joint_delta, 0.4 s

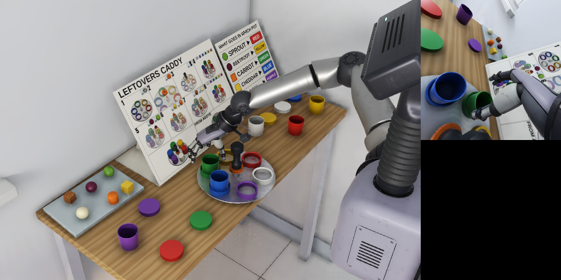R joints 119 52 42 95 -69 -28 -7, 559 -185 75, 0 0 -100, 81 58 0, 73, tips 12 -3 104, 20 83 106, 5 82 105, -8 35 50. Torso joints 745. Base. Camera -5 694 950, 42 -67 -61, -85 -53 0

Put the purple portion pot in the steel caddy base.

R543354474568423558705501t500499500i500499500m500500500r500499505 B500500500
